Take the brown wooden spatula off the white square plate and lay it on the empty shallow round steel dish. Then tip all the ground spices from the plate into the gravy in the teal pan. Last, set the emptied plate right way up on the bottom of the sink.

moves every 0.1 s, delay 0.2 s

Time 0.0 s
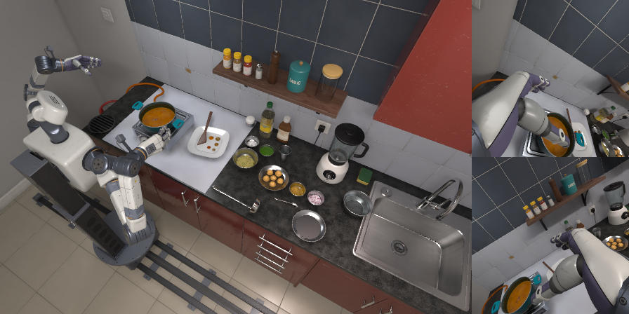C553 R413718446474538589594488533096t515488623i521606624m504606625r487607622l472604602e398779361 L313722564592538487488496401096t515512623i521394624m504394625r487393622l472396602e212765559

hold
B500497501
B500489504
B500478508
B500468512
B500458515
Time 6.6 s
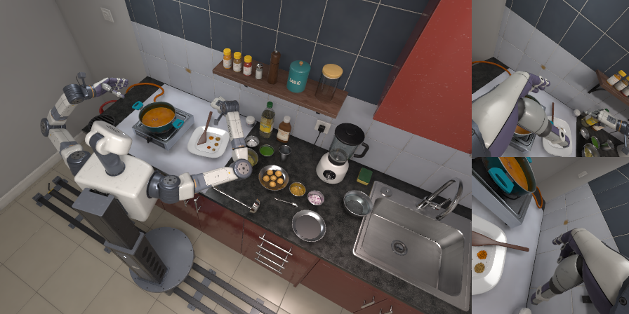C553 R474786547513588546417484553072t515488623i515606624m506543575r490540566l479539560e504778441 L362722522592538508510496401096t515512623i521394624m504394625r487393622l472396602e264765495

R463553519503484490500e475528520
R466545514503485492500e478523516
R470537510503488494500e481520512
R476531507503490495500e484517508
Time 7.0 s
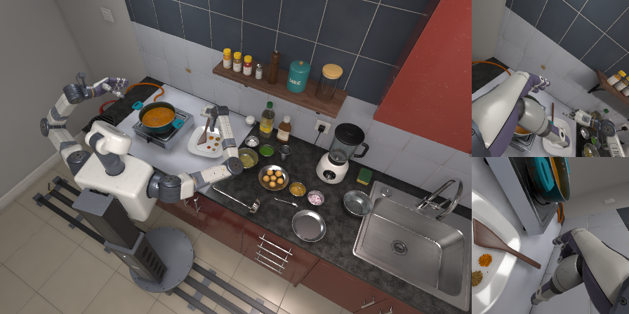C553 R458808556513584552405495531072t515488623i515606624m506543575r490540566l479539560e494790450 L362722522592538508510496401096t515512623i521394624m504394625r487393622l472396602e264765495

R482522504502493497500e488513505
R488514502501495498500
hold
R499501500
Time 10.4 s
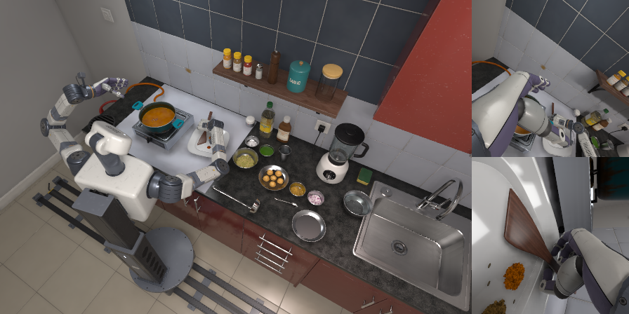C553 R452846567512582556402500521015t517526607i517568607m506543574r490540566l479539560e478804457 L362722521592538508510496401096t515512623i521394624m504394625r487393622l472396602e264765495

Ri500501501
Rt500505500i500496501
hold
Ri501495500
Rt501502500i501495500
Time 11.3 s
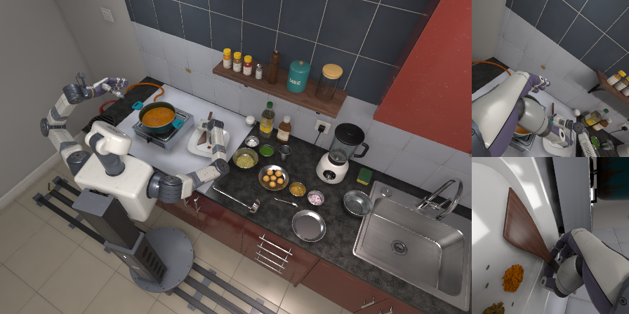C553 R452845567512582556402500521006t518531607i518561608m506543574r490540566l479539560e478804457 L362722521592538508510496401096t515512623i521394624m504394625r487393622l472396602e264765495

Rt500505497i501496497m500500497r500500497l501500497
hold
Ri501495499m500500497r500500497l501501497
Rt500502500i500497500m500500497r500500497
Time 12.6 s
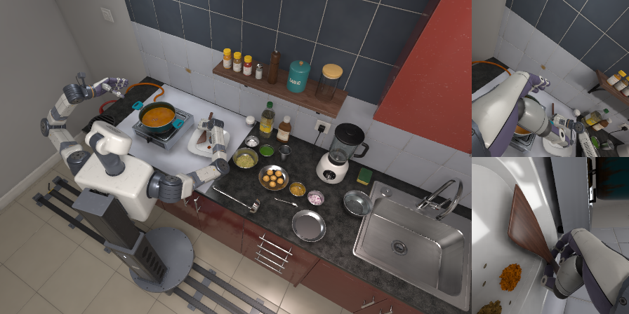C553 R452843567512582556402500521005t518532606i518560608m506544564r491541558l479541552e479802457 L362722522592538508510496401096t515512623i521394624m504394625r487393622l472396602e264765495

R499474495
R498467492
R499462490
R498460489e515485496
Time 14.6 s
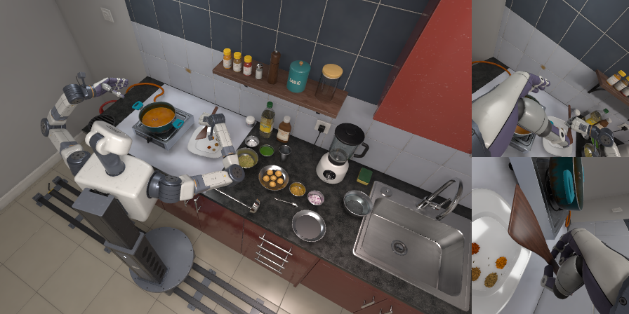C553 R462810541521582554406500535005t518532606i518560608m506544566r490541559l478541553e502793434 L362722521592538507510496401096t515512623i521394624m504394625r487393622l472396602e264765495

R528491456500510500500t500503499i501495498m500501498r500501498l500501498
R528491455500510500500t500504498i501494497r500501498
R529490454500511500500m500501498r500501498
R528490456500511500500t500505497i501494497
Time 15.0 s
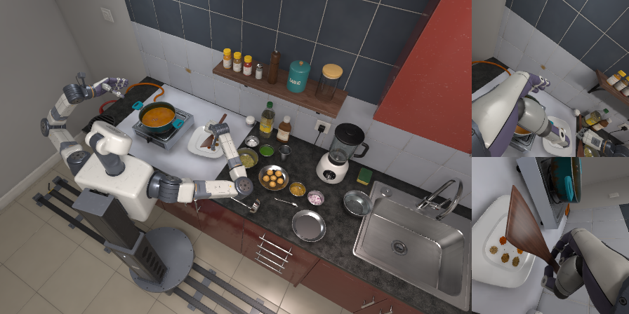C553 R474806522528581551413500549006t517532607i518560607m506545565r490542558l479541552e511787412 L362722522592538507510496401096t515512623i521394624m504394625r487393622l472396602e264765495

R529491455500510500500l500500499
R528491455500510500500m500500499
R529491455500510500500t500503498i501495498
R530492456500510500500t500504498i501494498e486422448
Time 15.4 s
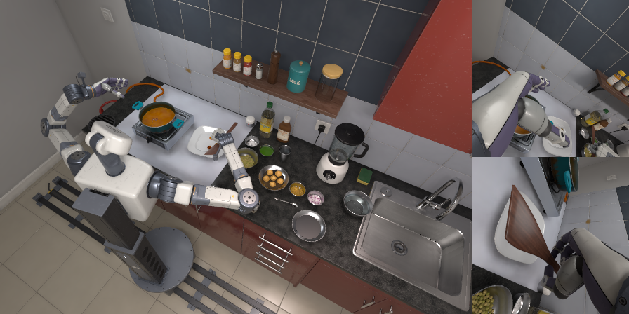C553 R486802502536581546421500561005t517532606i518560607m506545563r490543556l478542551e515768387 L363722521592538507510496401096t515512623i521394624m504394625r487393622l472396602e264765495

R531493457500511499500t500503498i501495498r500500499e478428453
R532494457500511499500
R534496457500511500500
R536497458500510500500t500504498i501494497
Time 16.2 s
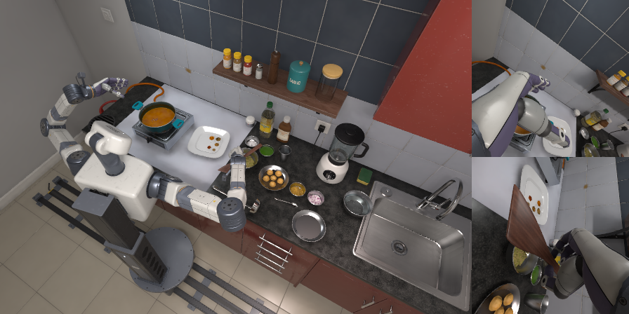C553 R513798465549581534443500582005t517532607i518560607m506545563r490543556l478541551e494728353 L362722521592538507510496401096t515512623i521394624m504394625r487393622l472396602e264765495

R538504463499510500500m500499503r500499502
R539505464499510500500i500497499r500499502l501499502
R541507464499511500500m500500502
R541508466500510500500
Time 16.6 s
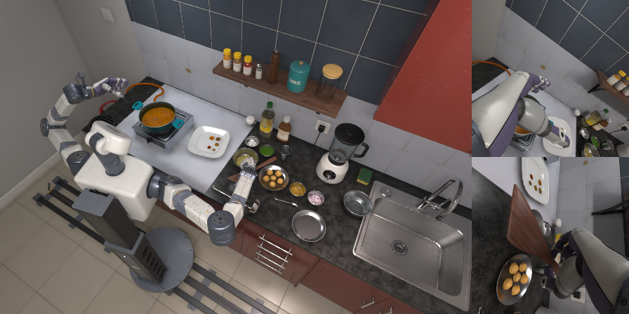C553 R529799449553581526456500590006t517531607i519560607m506544565r490542558l479541552e487733343 L362722521592538507510496401096t515512623i521394624m504394625r487393622l472396602e264765495

R542509467500510500500r500500501
R543510468500510500500
R543511468499510500500e501509498
R543512470499510501500e504509501
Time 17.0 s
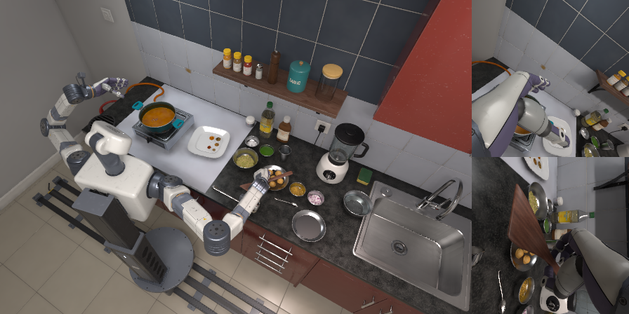C553 R546803434556581518470499595006t517531607i518560608m506544566r490542559l479540553e485740338 L362722521592538507510496401096t515512623i521394624m504394625r487393622l472396602e264765495

R543512471499510501500e506512502
R543512471500510500500e507513503
R543512470500510500500t500502499
R544512470499510500500
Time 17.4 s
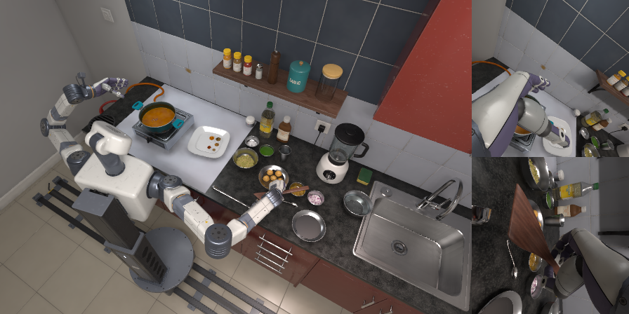C553 R565808420557582509484500599006t517531607i518560608m506544566r490542559l479540553e487745339 L362722522592538507510496401096t515512623i521394624m504394625r487393622l472396602e264765495

R543512470499510500500i501496498r500500499
R543512471499510500500i501497498
R540511472500509500500i501496498
R534510477500508500500
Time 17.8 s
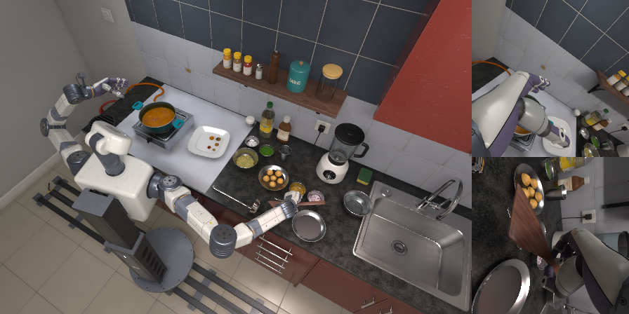C553 R583813406557582501499500600006t518532607i518560608m506544566r490542559l479540553e492752342 L362722521592538507510496401096t515512623i521394624m504394625r487393622l472396602e264765495

R525507482500506499500m500500499
R517504489499504499500t500503498i501495498r500501499l500501499
R508501494t499502498i500496498m500500498
Rt499501499i500497499m500500499
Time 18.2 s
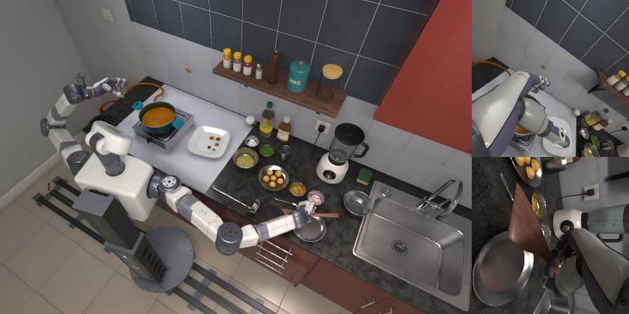C553 R596817397557582495508500600006t518532607i519560607m506544566r490542559l479540553e496757346 L363722521592538508510496401096t515512623i521394624m504394625r487393622l472396602e264765495

Rm500500501r500499500l500500501
Rr500499501
R500502500t500501499
R502510501
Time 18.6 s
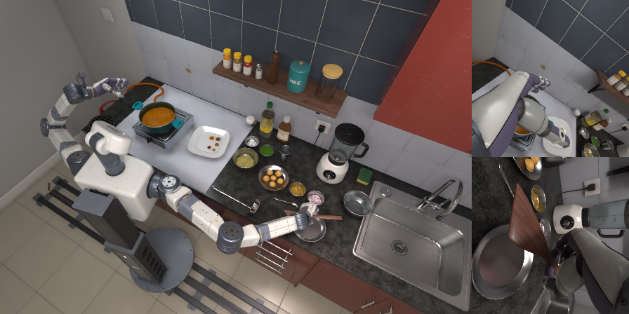C553 R597817396557582494510501600006t517532607i518560608m506544565r490542558l478541553e496757346 L362722521592538508510496401096t515512623i521394624m504394625r487393622l472396602e264765495

R505519501
R507528501
R508532500
R507532500501500500500
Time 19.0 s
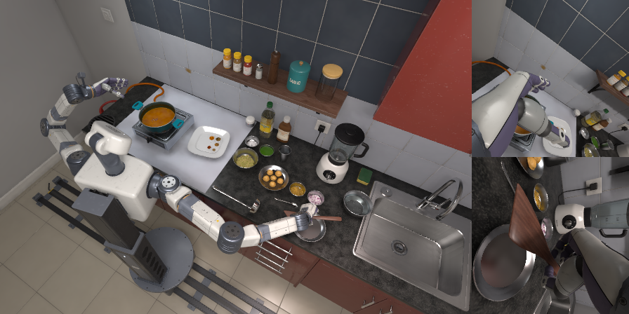C553 R598822396557582494510501600006t517532607i518560608m506544566r490542559l478541554e498761349 L362722521592538508510496401096t515512623i521394624m504394625r487393622l472396602e264765495

R506529500i501496498l501499500
R504523501500500501500
R502517500500501502500
R501515500500501502500
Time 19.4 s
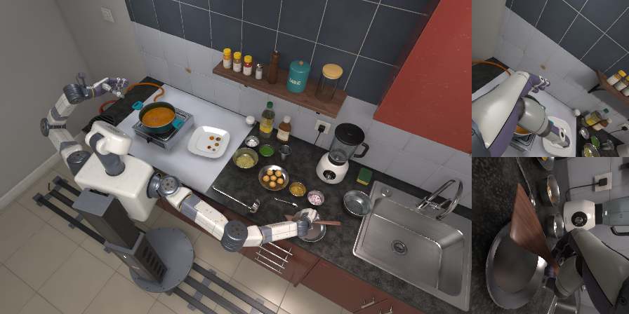C553 R601836396557582495510500600006t517532607i518560607m506544566r490542559l479541554e501768353 L362722521592538508510496401096t515512623i521394624m504394625r487393622l472396602e264765495

R500515500500500502500e502513506
R500515500500500503500e502515507
R500513500
R500507500500500501500
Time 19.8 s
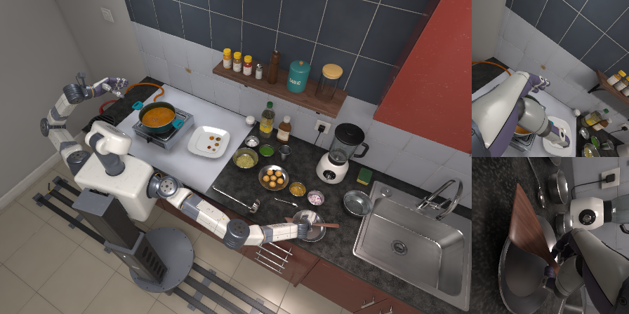C553 R601842396554584495510500599006t517531607i519560607m506544566r490542559l479540554e502773356 L362722521592538507510496401096t515512623i521394624m504394625r487393622l472396602e264765495

hold
hold
hold
Rm500500501
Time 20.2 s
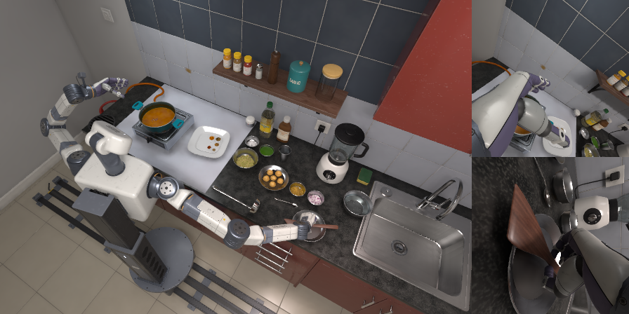C553 R601845396553585495510500599006t517531607i519560607m506544566r490542559l479540554e502774357 L362722521592538508510496401096t515512623i521394624m504394625r487393622l472396602e264765495

Ri500498500
Rt500499500i500501500m500500499
Rt500497501i500502500m500500499
Rt500495501i500504499
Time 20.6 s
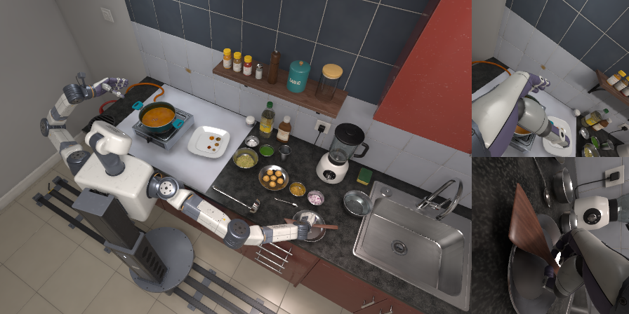C553 R601845396553585495510500599006t517531607i518560608m506544567r490542559l479540554e502774357 L362722521592538508510496401096t515512623i521394624m504394625r487393622l472396602e264765495

Rt500492501i499508499m500500503r500500502l500500502
Rt500496500i499507500m500499505r500500503l500499502
Rt500498499m500500506r500500503l500498503
Rt500501499m500500505r499500503l500499503
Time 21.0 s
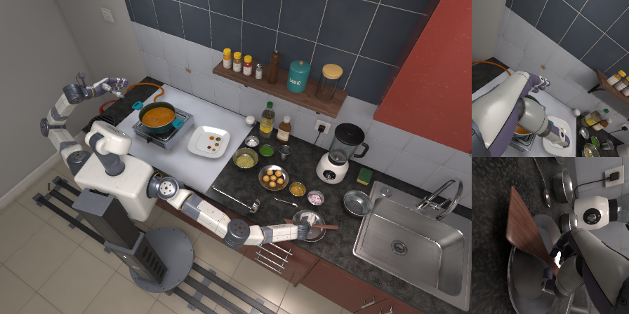C553 R601845396553585495510500599016t517525608i518567607m506544568r490542560l479540555e502774357 L362722521592538508510496401096t515512623i521394624m504394625r487393622l472396602e264765495

Rl500500502
Rr500500502l501500502
Rm500500501r500500502
Rl500500502
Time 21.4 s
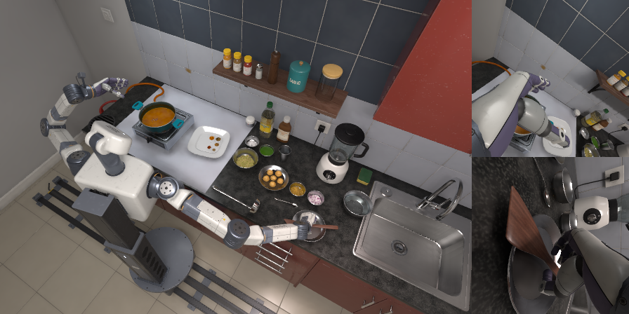C553 R601845396553585495510500599017t517525607i517569607m506544574r490541565l479538559e502774357 L362722521592538508510496401096t515512623i521394624m504394625r487393622l472396602e264765495

Rr500499501
R500498500r500499501 L500498500
R500492500e500492501 L500492500e500492500
R500484500e500484501 L500484500e500484500
R500477500e501477501 L500477500e499476499
R500473499e500474499 L500473499e501474501
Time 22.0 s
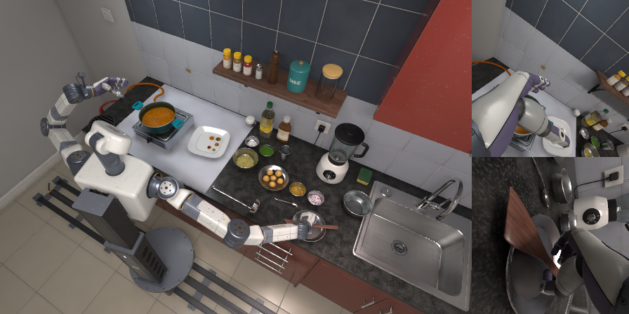C553 R601842396553585495510500599017t517525607i517569607m506544574r490540566l478539560e502771357 L362720522592538508510496401096t515512623i521394624m504394625r487393622l472396602e264761495

R500469500e500472498 L500469500e503472504
R500473500e500475499 L500473500e502475503
R500476500e500476500 L500476500e500476501
R500478500e500477500 L500478500e499477499
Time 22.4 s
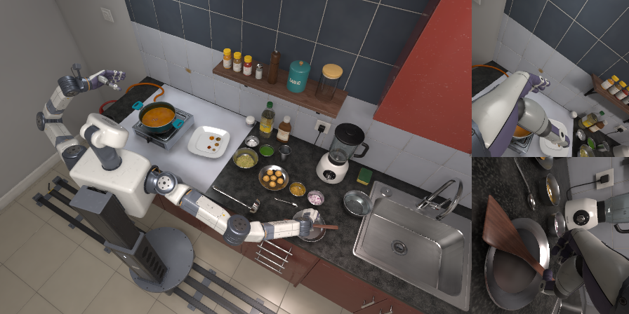C553 R601830396553585495510500599017t517525607i517569607m506544574r490540566l478539560e502760357 L362708521592538508510496401096t515512623i521394624m504394625r487393622l472396602e265750496

R500479500e500479500 L500479500e499478499
R500484501e500482502 L500483500e498482498
R500491500e501488502 L500491500e498488496
hold
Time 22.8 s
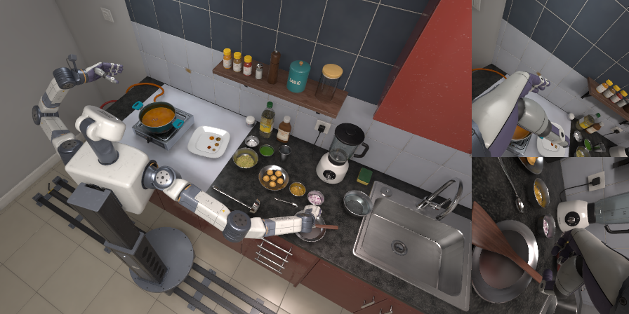C553 R601821396553585495510500599017t517525607i517569607m506544574r490540566l478539560e502751357 L362699521592538507510496401096t515512623i521394624m504394625r487393622l472396602e265741495

R500500500
hold
hold
hold
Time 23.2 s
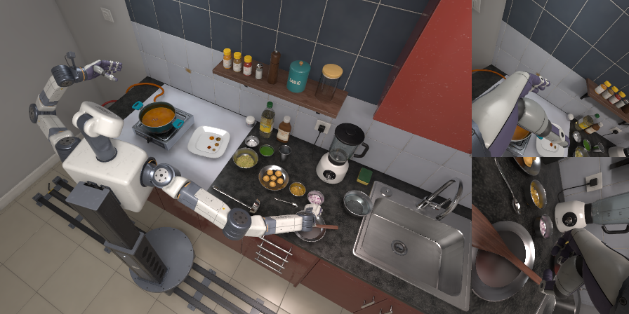C553 R601820396553585495510500599017t517525607i517569607m506544574r490540566l478539560e502749357 L362698521592538508510496401096t515512623i521394624m504394625r487393622l472396602e264740495

Rt500499502i499502504m500500502
Rt500492510i499511513m499501515r500498507l501500502
Rt501479517i501524517m498515536r499505532l502496516
Rt501470514i504531511m498547546r496535553l498514541
Rt500473506i504520504m499559533r498562546l493549544
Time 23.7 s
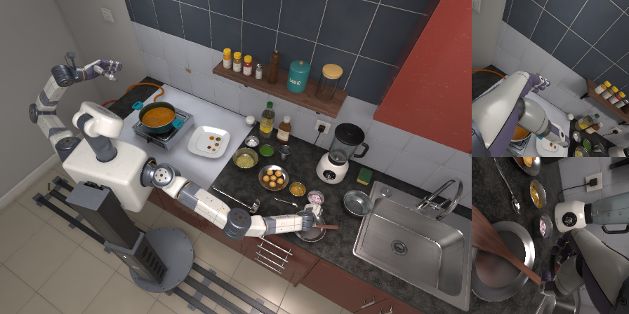C553 R601820396553585495510500599032t518516617i516582621m505545592r490538577l480537565e502749357 L362698521592538508510496401096t515512623i521394624m504394625r487393622l472396602e264740495

Rt498484500i503508500m500540514r499556523l492563525
Rt497493499i501504499m500520501r500530503l494547503
Rt498497499i501503499m500509500r500514498l500521495
Rl501508496
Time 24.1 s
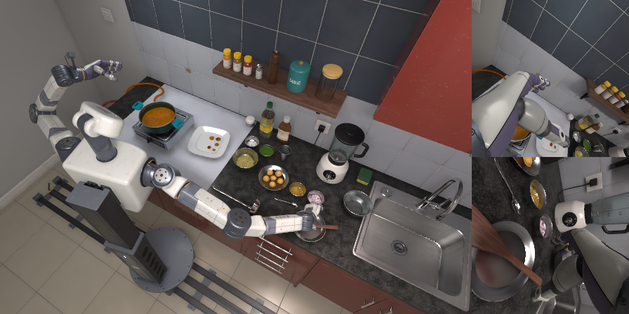C553 R601820396553585495510500599096t516489623i521603625m504600626r488599623l472595607e502749357 L362698521592538508510496401096t515512623i521394624m504394625r487393622l472396602e264740495

Rm500503500l501505497
hold
Rl499504498
hold
hold
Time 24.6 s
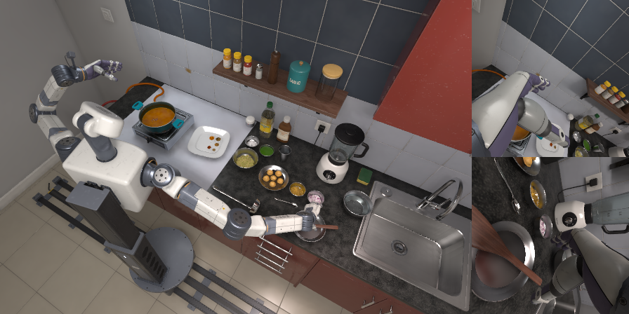C553 R601820396553585495510500599096t516488623i521606624m504606625r487606622l473602604e502749357 L362698521592538508510496401096t515512623i521394624m504394625r487393622l472396602e264740495

hold
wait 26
R499500501t500502501i500499501m500499500r500499500l500499500 L498500500
R494498505501503502500t499518502i500483502m500488500r500488500l500491505 L491500497500498500500
R487495511501506503500t500517501i500484501l500492504 L480500493500495500500
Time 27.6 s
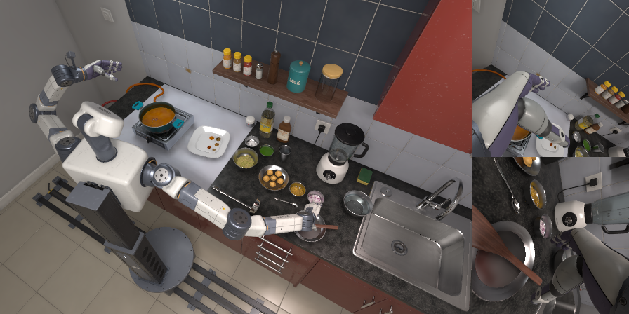C553 R601820396553585495510500599096t515488623i521606624m504606625r487606622l472604602e502749357 L362698521592538507510496401096t515512623i521394624m504394625r487393622l472396602e264740495

R478492517502510505500i500488500m500489500r500489500 L467500488500492500500
R471490522503512506500t500508499i500491499m500488500r500489500l501489503 L458499485500490500500
R474490520503511505500t500513500i500488500m500488500r500489500l500487502e496472492 L463500486500491500500
R481493515502508504500t500514500i500488500m500488500r500489500l500488501e499480497 L474500490500493500500
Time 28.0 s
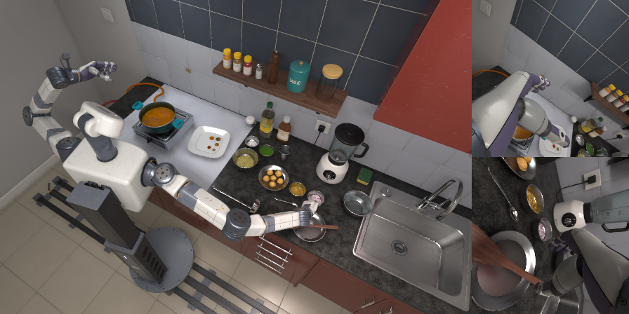C553 R595818402547588491521498598071t515505624i521589625m504593625r487593622l473593608e501740353 L353698519591538515518496402096t515512623i521394624m504394625r487393622l472396602e253739482

R487496512501507504500t500512500i500488500m500488500r500489500l499492499e501484499 L482500493500495500500e486495470
R488498513501507504500t500508500i500495500m500488500r500488500l499492499e501484501 L484500494500496501500e497509491
R487496513502507504500t500501500i500495500m500495500r500493500l500497500 L481500494500495501500e505520509
R484494514502508504500t500502500i500497500m500495500r500494500l500495500e502477506 L475501493500494500500
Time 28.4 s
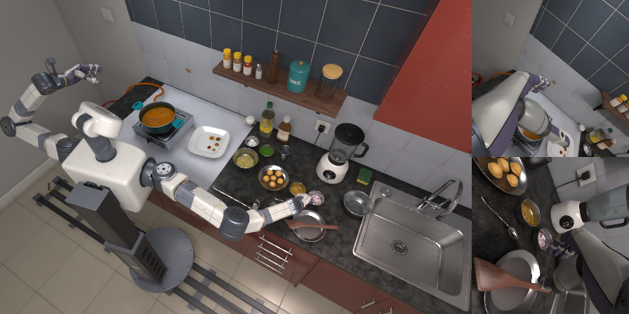C553 R587815408541590488533497594041t515520624i521574625m504577626r487579622l473578609e501732352 L341697515589538525528496404096t515512623i521394624m504394625r487393622l472396602e246737470

R480493516502509504500t500500499i500499500m500499500e503474509 L471501491500493499500
R479492517502509505500t500505499i500498499m500497499e503471512 L470500490500493500500e505518505
R478492518503510506500t500499500i500499500m500499500e502476510 L469500489499492500500
R473492522503512507500t500503500i500497500m500498500 L467500487499491500500
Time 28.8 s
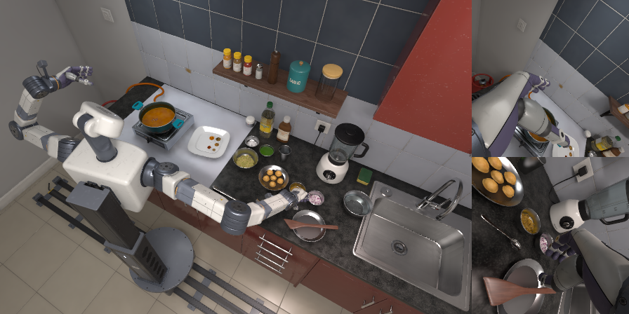C553 R579813415534593487543497590034t515522624i521571625m504571626r487571622l472573609e502721356 L330698512587538533537496407096t515512623i521394624m504394625r487393622l472396602e250747475

R470491525503515507500t500507499i500496500m500498500 L467500488500491500500e502511500
R468488528503516507500t500501500i500500501m500499500 L472500490500493500500e498506493
R466486529504517507500t500498501i500502500 L479500492500495500500e496503490
R465487529504517508500m500501500 L488500496
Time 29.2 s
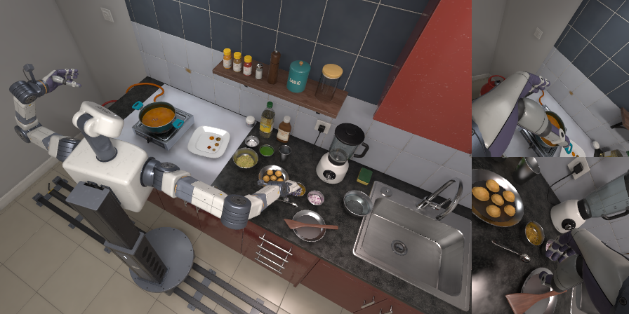C553 R567809425523596485559498580026t515527623i521567625m504569625r487571622l472572609e501721355 L317698507582538543548496412096t515512623i521394624m504394625r487393622l472396602e251752475

R465489530504517509500 L496500499500499501500
R465489531503517509500
R465489530503517509500
R465491528504517508500
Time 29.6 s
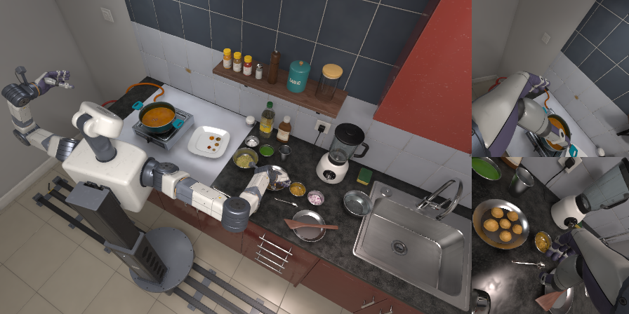C553 R552804437508599487577502564031t515524625i521570625m504570625r487571622l472572609e503724357 L312698506580538546551496414096t515512623i521394624m504394625r487393622l472396602e250752473

R465492528504517508500
R466493528503516508500
R466495528503516509500
R467497527504517509500
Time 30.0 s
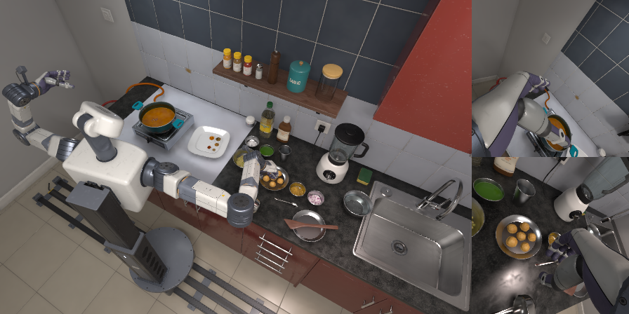C553 R537800450494600493590508543031t515524625i521570625m504570625r487571622l472572609e507728364 L312698506580538546551496414096t515512623i521394624m504394625r487393622l472396602e250752473

R468499526504517509500
R468500526503516508500
R467501526503516508500
R469503525504516508500
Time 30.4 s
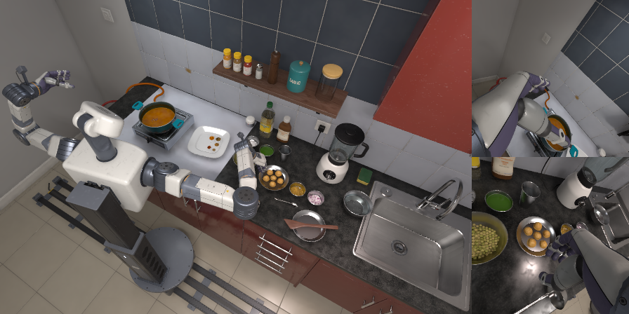C553 R523798462481598501596518521031t515524625i521570625m504570625r487571622l472572609e512733375 L312698506580538546551496414096t515512623i521394624m504394625r487393622l472396602e250752473

R469505524504517509500
R470507524503517509500
R470508523503516508500
R470509523504516508500
